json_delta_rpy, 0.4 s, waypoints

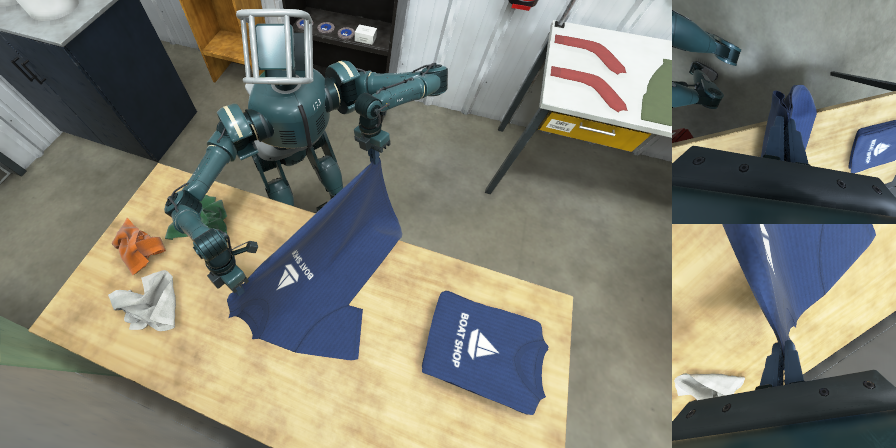R 550 -422 1034, 23 -5 -97, 93 31 20, 4. L 361 148 1042, 20 6 -98, 93 30 21, 3. Base. Camera 934 -297 1936, -42 21 -88, 49 87 -3

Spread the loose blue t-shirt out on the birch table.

{"right": {"position": {"x": -22.0, "y": 26.9, "z": 29.1}, "rotation": {"roll": 3.1, "pitch": -3.8, "yaw": -4.6}, "grip": 0.03}, "left": {"position": {"x": 21.3, "y": 40.1, "z": 28.9}, "rotation": {"roll": 1.1, "pitch": -4.2, "yaw": -4.8}, "grip": 0.00}, "base": {"forward": 0.1, "left": -0.2, "turn_left": 0.0}}
